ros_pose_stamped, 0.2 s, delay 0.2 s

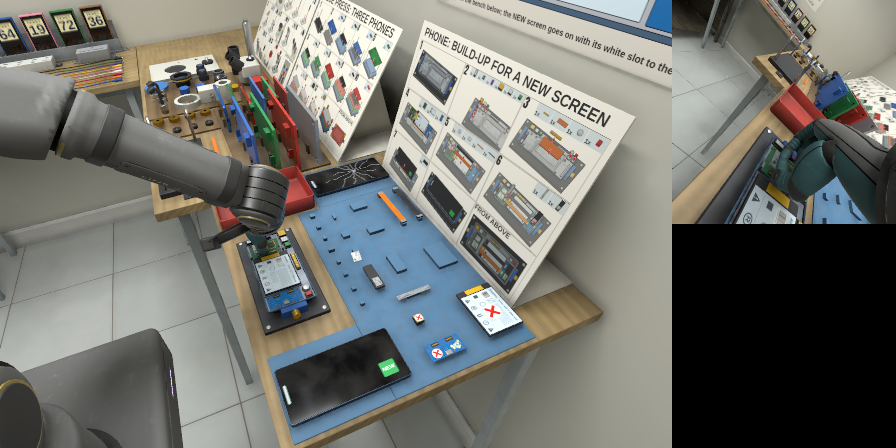R 349 287 20, 1 1 -100, 7 100 1, 0, tips 15 34 89, 16 42 89, 5 38 53. Base. Camera 302 -228 508, 26 70 -66, 92 -38 -5
pose: {position: {x: 0.3495, y: 0.2874, z: 0.0197}, orientation: {x: 0.034, y: 0.999, z: 0.004, w: 0.003}}
gripper: {position: 0.0000}
thumb: {thumb_x: 0.0146, thumb_y: 0.0338, thumb_z: 0.0888}
index: {index_x: 0.0164, index_y: 0.0420, index_z: 0.0894}
middle: {middle_x: 0.0054, middle_y: 0.0377, middle_z: 0.0531}
base: {forward: 0.0000, left: 0.0000, turn_left: 0.000}

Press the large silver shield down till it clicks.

pose: {position: {x: 0.3509, y: 0.2863, z: 0.0298}, orientation: {x: 0.034, y: 0.999, z: -0.002, w: 0.002}}
gripper: {position: 0.0042}
thumb: {thumb_x: 0.0147, thumb_y: 0.0271, thumb_z: 0.0903}
index: {index_x: 0.0159, index_y: 0.0521, index_z: 0.0913}
middle: {middle_x: 0.0055, middle_y: 0.0365, middle_z: 0.0620}
